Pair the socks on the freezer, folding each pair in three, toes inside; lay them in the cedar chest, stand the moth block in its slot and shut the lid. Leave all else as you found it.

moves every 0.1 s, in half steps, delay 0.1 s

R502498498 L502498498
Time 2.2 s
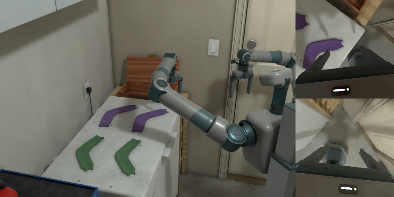C527 R641730710500600500591500542128e724678720 L528730698500600500591500542128e509674615

R502496498 L502494498
R502488498e498492502 L502488498e501492506
R502474500e498480502 L502474498e501478506
R502460500e498464502 L502462498e501464506
R502448498e498454500 L502448498e501454506
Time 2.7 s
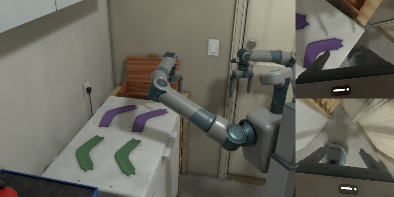C527 R641729710500600500591500542128e724677720 L528728697500600500591500542128e509673615

R502438498e496446501 L502436498e503446506
R500430498e496440499 L502428500e505440505
R500432498e496442501 L502432500e505442505
R502438498e496444501 L502438500e503444506
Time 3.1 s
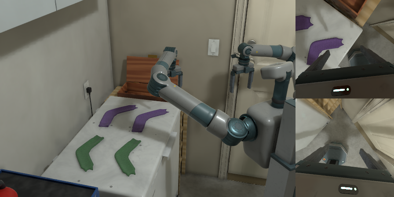C527 R641720710500600500591500542128e724668719 L528719697500600500591500542128e509664615

R502442498e498446502 L500442498e501446506
R502442500e498446502 L500442498e501446506
R502442498e498446502 L502440498e501446506
R502440498e498446502 L502440498e501444506
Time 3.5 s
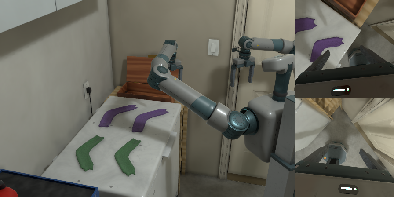C527 R641710710500600500591500542128e724658719 L528709698500600500591500542128e510655615

R502440498e498444502 L502440498e503444506
R502444498e498446502 L502444498e501446506
R502442498e498446500 L502440498e503444506
R502446498e498448502 L502444498e501448506
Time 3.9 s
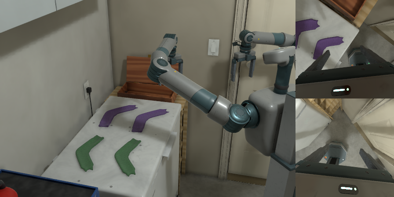C527 R641701710500600500591500542128e724649719 L528701697500600500591500542128e510645615

R502444500e498448502 L502442498e501446506
R502440500e496446503 L502440498e501444506
R502438498e496444503 L502440500e503442506
R502438498e496444501 L502440500e503444506
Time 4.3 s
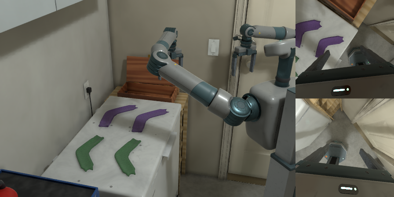C527 R641693710500600500591500542128e724640719 L528692697500600500591500542128e509636615

R502442498e496446501 L502442498e503446506
R502450498e498450502 L502448498e501452506
R502462498e499456504 L502460498e499456504
R502476498 L502474498
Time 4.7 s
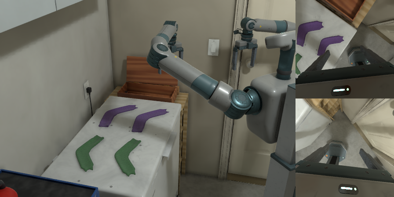C527 R641683710500600500591500542128e724630719 L528682698500600500591500542128e510627615

hold
hold
hold
hold
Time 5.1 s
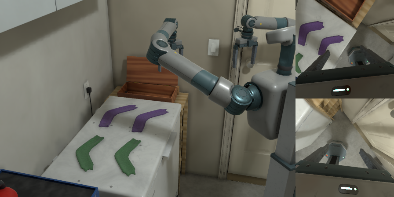C527 R641679710500600500591500542128e724627720 L528678698500600500591500542128e509623615

B502502506
B506504515
B511508526
B515511537
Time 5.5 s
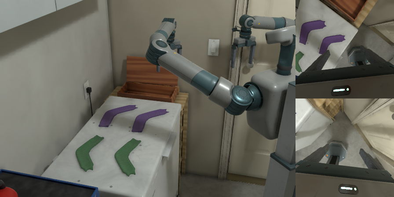C527 R636679711500600500589500545128e720627721 L524678694500600500589500545128e508623613

R494498499 B519515547
B522517556
B525520563
B527522570
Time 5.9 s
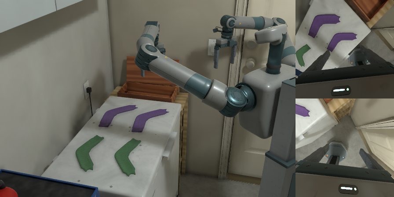C527 R607679711500600500582500557128e692627733 L498678678500600500582500557128e496623597

B528523575
B529524578
B531525580
B531526581
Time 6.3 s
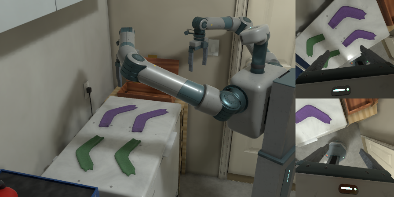C527 R565679702500600500567500574128e644627743 L466678646500600500567500574128e482623567

B530525579
B529524576
B528522571
B525520565
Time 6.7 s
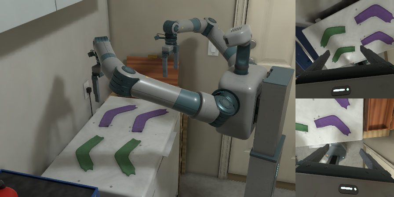C527 R523679683500600500548500588128e591627741 L440678606500600500548500588128e475623532

B522518558
B519515550
B516512540
B512509530
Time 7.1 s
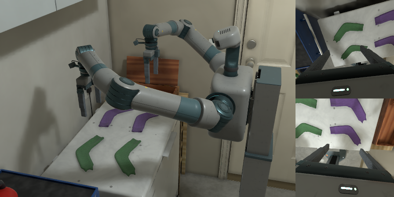C527 R498679664501600500533500594128e552626732 L429678574500600500533500594128e475623506

B507506519
hold
hold
hold
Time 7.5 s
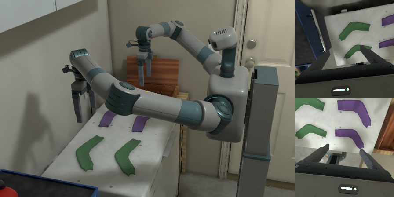C527 R491679658501600500528500596128e539627727 L426678565500600500528500596128e476623496

hold
hold
hold
hold
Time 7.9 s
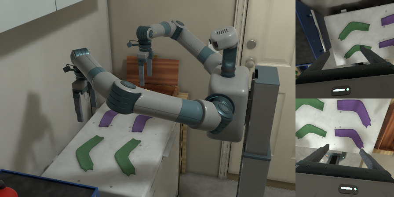C527 R492679659500600500528500596128e540627727 L427678565500600500528500596128e476623497

hold
hold
hold
hold
R471502545500506500483 L499534545500498500487
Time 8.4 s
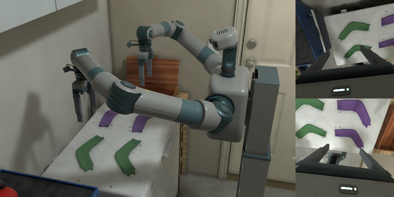C527 R492679659500600500528500596128e540627727 L427678565500600500528500596128e476623497

R440506593500510500467 L496570590498496500474
R412510634500516500500e515536528 L492600627498496500500
R405512649500516500484e510534523 L489610644498494500487
R403512652500518502500e505528515 L491612643498494502500
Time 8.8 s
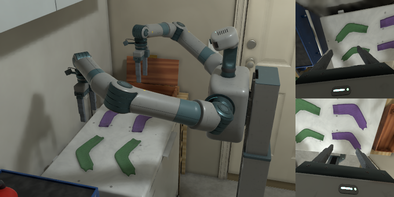C527 R484680669500600500533500595095e541630730 L426687576500600499527501596102e472626505

R404508647502516502483 L494610639498494502486
R404508647503518504500 L494610637e467554635
R409508640502516502500 L492612637500494502490e474560640
R434506602502512502500 L491620633e480568639
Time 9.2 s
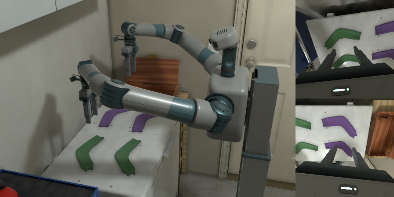C527 R468682694501600499541501591062e541634732 L424705599500600497524502597075e465634526

R465504556 L493628621500494502497
R487500520 L496636590
L499632557
L500600526
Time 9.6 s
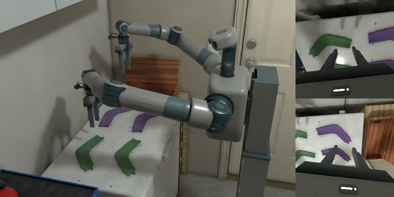C527 R460683708501600499546501589062e539636731 L423726620501600497521503598062e462645547

R501496496502500502500 L500560510
L500526502
L502508498500500502500
L502502498
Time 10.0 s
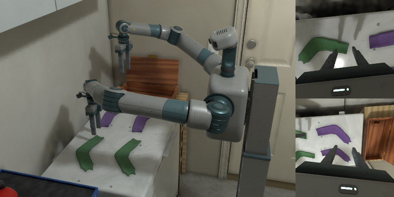C527 R460683708500600500546500589062e539636731 L422739623500600497521503598062e461654551

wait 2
L502498498
R501498496
R501496494 L503494495
R503494491
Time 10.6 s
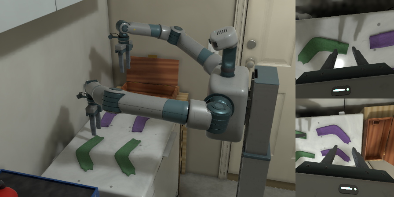C527 R460683708500600500546500589062e539636731 L422740623499600497521503598062e461654551

hold
hold
hold
R502498498
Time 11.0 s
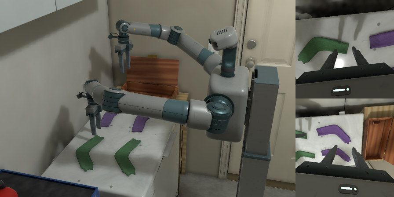C527 R460682707500600500546500589062e539636731 L423739623499600497521503598062e461653550

hold
L502508498
L502532502e500520514
L503550504
L503554504500502500500
L502546500
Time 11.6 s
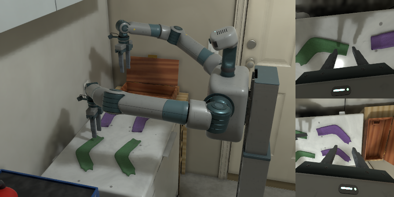C527 R460682707500600500546500589062e539636731 L423744624500600497521503598062e461655551

L502538498
L502528498
hold
hold
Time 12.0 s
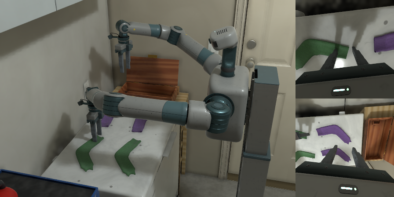C527 R460682707500600500546500589062e539636731 L423751624500600497521503598062e461660552

hold
hold
L500504486500500500476
L498504476500500500460
L494504464500500500460
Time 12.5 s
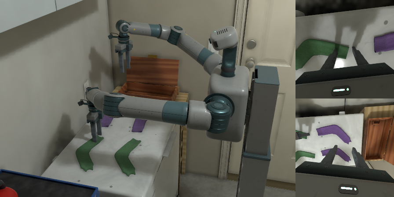C527 R460682707500600500546500589062e539636731 L423751624499600497521503598059e461660552

L494504464502500500490
L495506470500500500491
L499506480500500500492
hold
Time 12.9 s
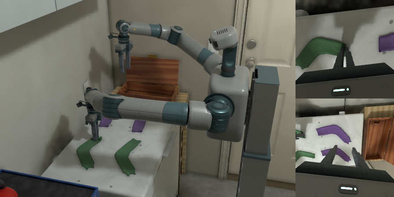C527 R460682707500600500546500589062e539636731 L421750619499600497521503598009e460660548

L501506494500500500495
hold
L501498494
L499458482e501474492
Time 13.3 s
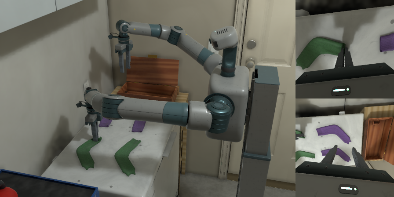C527 R460682707500600500546500589062e539636731 L421750618499600497521503598004e460660547

L495410470502500498500e504446473
L494366461
L497348456504500497500
L500346453
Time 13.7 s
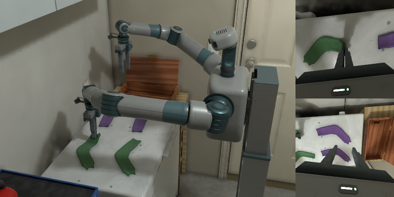C527 R459683707500600500546500589062e539636731 L420743616499600498521503598004e461652543

L504348453504500499500e515424453
L516352447502498500500e520422446
L531356440502496500500e523422440
L548364431e527426429
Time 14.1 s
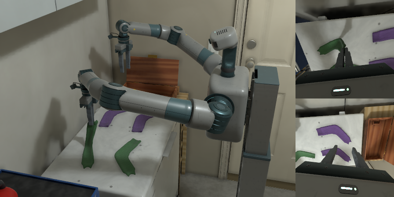C527 R460682707500600500546500589062e539636731 L420715607499600500521500598004e463639533

L559370426500494498500e532430424
L566376422500494498500e536434421
L572380419500492498500e540440421
L575392411500492498500e542448412
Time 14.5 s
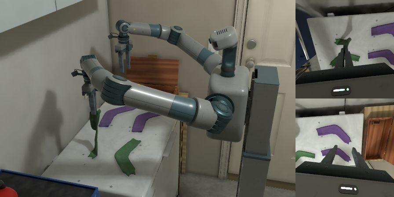C527 R460682707500600500546500589062e539636731 L428694596499600500518500598004e468626520

L579406400500492498500e545458405
L577434390500492498500e546474395
L576458384500492498500e547490391
L572482381500490498500e546506387
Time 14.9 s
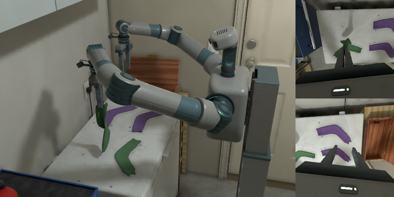C527 R460682707500600500546500589062e539636731 L440678581499600501514499599004e476618503

L571494379500490498500e550514386
L569502379500490498500
L568504384498490498500
L550504411
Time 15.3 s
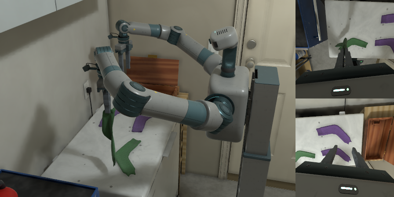C527 R460682707500600500546500589062e539636731 L450676564499600501510499600004e485619483

L532502446
hold
L507500493
hold
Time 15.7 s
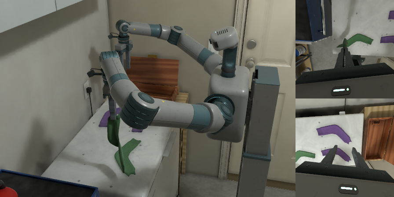C527 R460682706500600500546500589062e539636731 L458676550499600500506500600004e490623473

hold
hold
hold
hold
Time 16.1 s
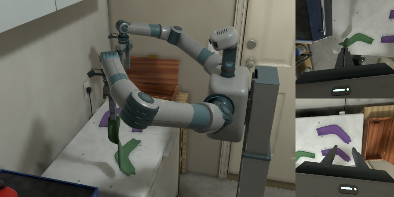C527 R460682707500600500546500589062e539636731 L458676550500600500506500600004e491623473

hold
L500500502
hold
L502500502
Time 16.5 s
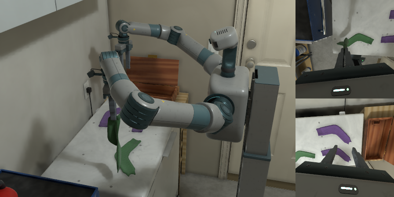C527 R460682707500600500546500589062e539636731 L458676550500600500506500600004e491623473

hold
hold
hold
hold
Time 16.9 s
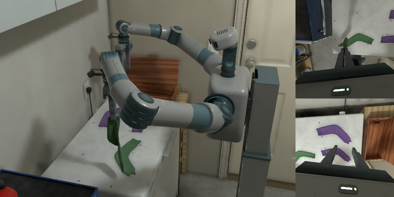C527 R460682707500600500546500589062e539636731 L458676550500600500506500600004e490623473

hold
hold
hold
hold
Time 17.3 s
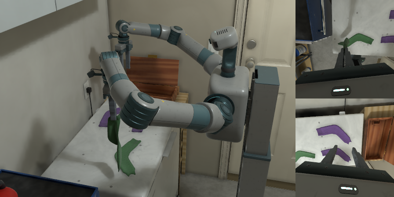C527 R460682707500600500546500589062e539636731 L458676550500600500506500600004e490623473

hold
hold
hold
L507534515500502500500
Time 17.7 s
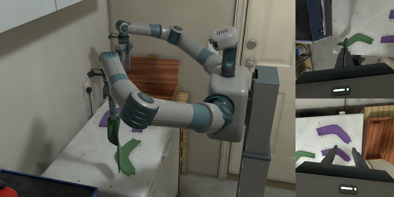C527 R460682707500600500546500589062e539636731 L458676550500600500506500600004e490623473

L509570531500504500500
L512600549500508500500e464526528
L512604559502508500500e460524539
L512600571502510500500
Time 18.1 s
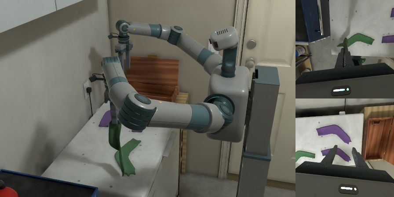C527 R460682707500600500546500589062e539636731 L459685554500600499508501600004e487625475

L511592579502510500500
L512588585502510500500
L511586589502510500500
L513586589502510500500
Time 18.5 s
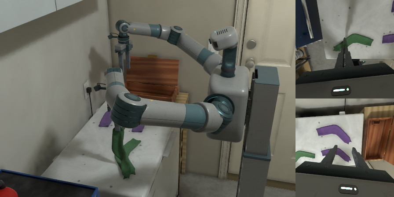C527 R460682707500600500546500589062e539636731 L460701566500600499514501599004e480629484

L516586589502508502500e450528589
L524586587502506502500e454526591
L531584588502506502500
L534584586
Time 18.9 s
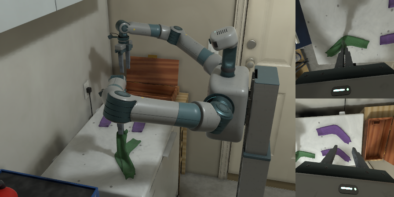C527 R460682707500600500546500589062e539636731 L462716581500600500518500598004e472633498

L536584585
L536586583502502500500
L535588579
L535592577e474552600
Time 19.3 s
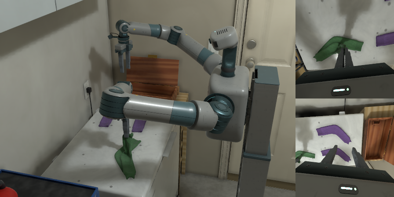C527 R460682707500600500546500589062e539636731 L467730595500600500520500598004e465638514

L532588572
L524564551
hold
hold
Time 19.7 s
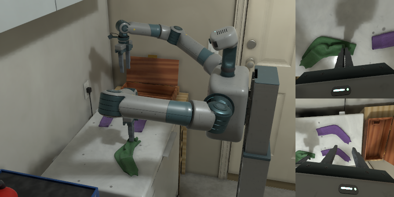C527 R460683707500600500546500589062e539636731 L473744607500600500521500598004e461646528

hold
hold
hold
hold
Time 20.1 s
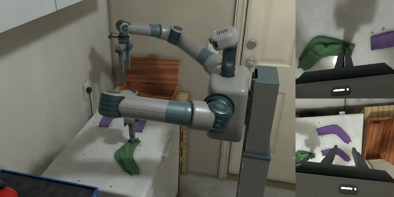C527 R460682707500600500546500589062e539636731 L473746608500600500521500598004e461647530

hold
L502498498500500500520
hold
hold
hold
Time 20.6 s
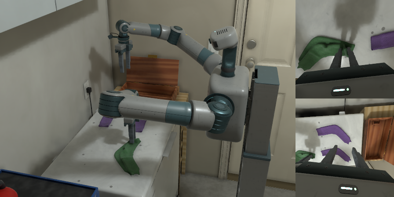C527 R460682707500600500546500589062e539636731 L473746608500600500521500598024e461647530

L503498506500500500506
L510494535
L517484564500500500521
L518456560500496500500
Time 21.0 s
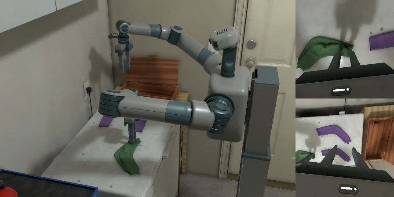C527 R460682707500600500546500589062e539636731 L474745611500600500520500598044e461647531

L515432528500490502504e509458519
L507436454502480502500e511454445
L502456390504470501504e513468380
L497480342506462499500e518490335
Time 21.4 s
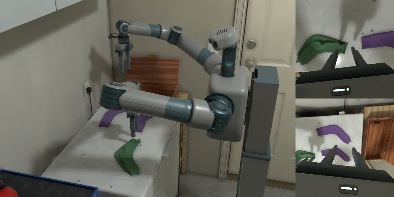C527 R460683707500600500546500589062e539636731 L475736613500600500514500599059e462642536

L496490326506458499503e529498315
L495494322506458499500e544504310
L496494324504458499504
L495494322504458499500
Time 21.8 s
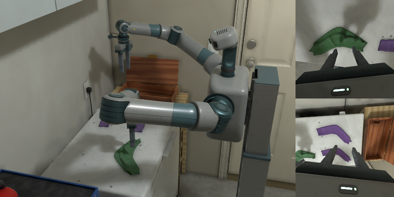C527 R460682707500600500546500589062e539636731 L474735586499600504491496599066e466640507

L496498324502456500503
L497516332502460500500e594540331
L496532353502464502500e589548362
L500536399500476500500e562536409
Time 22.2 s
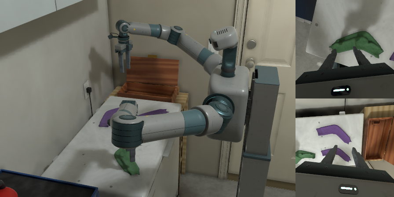C527 R460682707500600500546500589062e539636731 L473735558498600507468493594069e480644475

L501526445e531526454
L501514482e506510489
L501506496498498500500
hold
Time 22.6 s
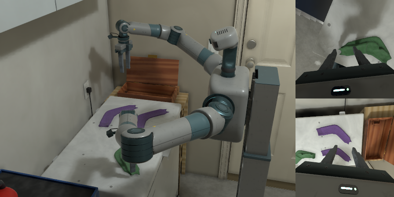C527 R460682707500600500546500589062e539636731 L473740548497600507461493592069e488650463

L502498500
hold
hold
L514514500500496500500
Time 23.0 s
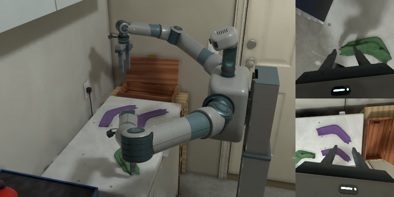C527 R460682707500600500546500589062e539636731 L473740548497600506460493591069e488650463

L526530500500494500497
L534544498500490500500
L534546498500490500500
L526544500
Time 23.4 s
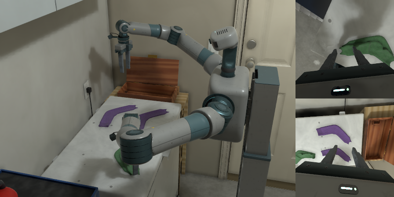C527 R460682707500600500546500589062e539636731 L476745548497600506457493590066e487652463

L516538499
L508526501
L504512501500500500474
L498506511
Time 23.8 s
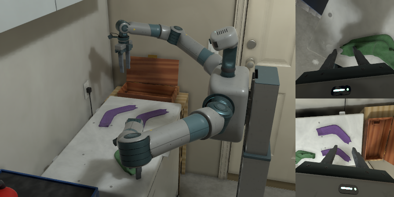C527 R460682707500600500546500589062e539636731 L478750548497600506455494589066e486655464

L490506526502500502460
L485506531502500500490e473494535
L485508533500500500491
L488508524500500500490
